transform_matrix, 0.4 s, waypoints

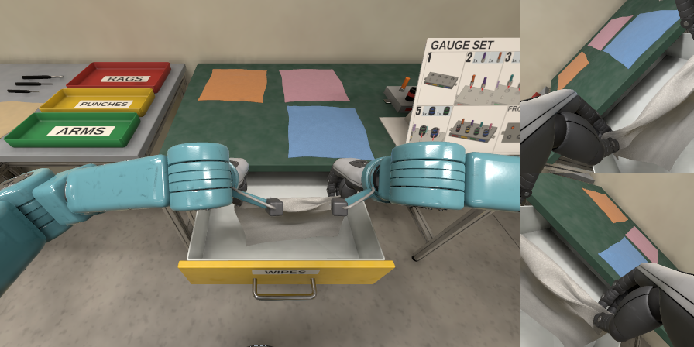R 429 -159 927, 0 0 -100, 100 8 0, 1, tips 17 42 123, 22 58 125, 5 58 125. L 429 44 927, 0 0 -100, -100 6 0, 0, tips 15 -44 123, 17 -57 126, 4 -49 123. Base. Head 0 49. Camera 166 0 1311, 66 0 -75, 0 -100 0
right matrix: -0.075 0.997 -0.002 0.429 0.997 0.075 0.001 -0.159 0.001 -0.002 -1.000 0.927; gripper: 0.001; thumb: 0.017 0.042 0.123; index: 0.022 0.058 0.125; middle: 0.005 0.058 0.125
left matrix: -0.059 -0.998 0.002 0.429 -0.998 0.059 -0.002 0.044 0.002 -0.002 -1.000 0.927; gripper: 0.000; thumb: 0.015 -0.044 0.123; index: 0.017 -0.057 0.126; middle: 0.004 -0.049 0.123
base: 0.000 0.000 0.000
head: 0.001 0.851

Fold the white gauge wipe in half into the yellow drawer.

right matrix: -0.062 0.998 -0.004 0.426 0.998 0.062 0.001 -0.159 0.001 -0.004 -1.000 0.898; gripper: 0.000; thumb: 0.019 0.064 0.112; index: 0.020 0.041 0.117; middle: 0.005 0.050 0.121
left matrix: -0.051 -0.999 0.001 0.429 -0.999 0.051 -0.002 0.045 0.002 -0.001 -1.000 0.922; thumb: 0.018 -0.067 0.112; index: 0.020 -0.037 0.117; middle: 0.005 -0.046 0.121
